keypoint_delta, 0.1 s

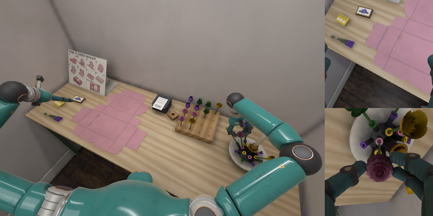R 405 703 406, 37 91 -19, 93 -36 10, 31, tips 0 -25 145, 12 22 146, -12 24 147. L -539 512 502, -18 77 62, 97 23 -1, 126, tips 0 75 145, 12 -74 147, -12 -74 147. Base. Camera 898, -1 76 64, 100 2 0

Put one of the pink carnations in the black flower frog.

R501503499513495502486505499t500502499i500498500m500498499 L500500500 B500500500
